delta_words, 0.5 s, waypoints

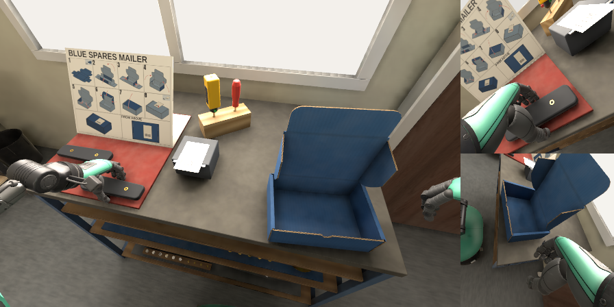R 434 406 173, 11 98 -14, -64 18 75, 42, tips 15 18 124, 21 75 126, 4 75 125, -12 76 122, -28 77 109. L -358 519 337, 0 100 -1, -19 -1 -98, 65, tips 15 -7 125, 21 -86 125, 4 -89 125, -13 -90 122, -28 -92 108. Base. Head 8 41. Camera 1304, -1 74 67, 100 2 0

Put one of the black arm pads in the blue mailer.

R right 1 open 1t500500500i500500500m500500500l500500500 L up 4 close 11t500496500i500507500m500508500r500508500l500508501 B500500500 E500499
